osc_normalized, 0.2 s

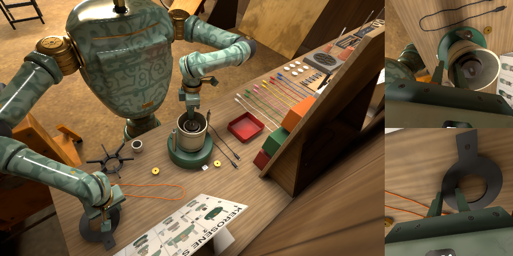R 480 -329 14, 0 0 -100, 0 -100 0, 31. L 376 77 189, 1 0 -100, 86 -50 1, 24. Base. Camera 782 -257 746, -47 41 -78, 60 80 6

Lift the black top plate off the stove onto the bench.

[-0.001, 0.000, -0.007, 0.000, 0.000, 0.000, 0.60, 0.003, -0.003, -0.003, 0.000, 0.000, 0.000, 0.57, 0.000, 0.000, 0.000]
